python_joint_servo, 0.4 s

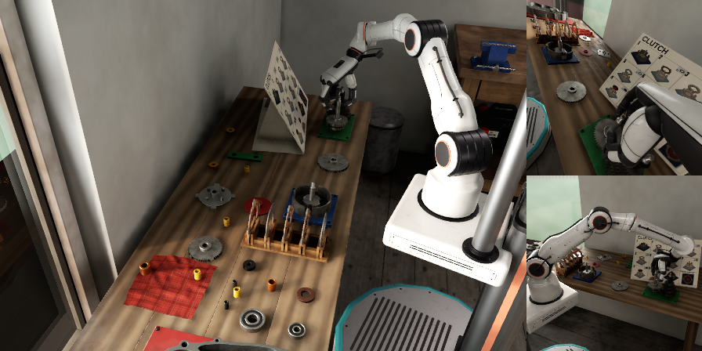R joints 47 49 65 2 102 -133, 553 -350 104, -18 13 -97, 64 77 -2, 19, tips 24 38 155, 24 95 157, 9 61 100, -14 58 87, -31 57 78. Torso joints 514. Base. Camera -31 1226 1008, 40 -70 -59, -86 -51 1
arm.servo_j([0.814, 0.854, 1.130, 0.041, 1.784, -2.328])
arm.gripper.move(0.019)
arm.move_thumb(0.024, 0.038, 0.155)
arm.move_index(0.024, 0.095, 0.157)
arm.move_middle(0.009, 0.061, 0.100)
arm.move_ring(-0.014, 0.058, 0.087)
arm.move_little(-0.031, 0.057, 0.078)
torso.move(0.514)
base.move(0.000, 0.000, 0.000)

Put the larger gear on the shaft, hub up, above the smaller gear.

arm.servo_j([0.805, 0.779, 1.106, -0.014, 1.896, -2.316])
arm.move_middle(0.009, 0.062, 0.105)
arm.move_ring(-0.014, 0.058, 0.092)
arm.move_little(-0.030, 0.055, 0.083)
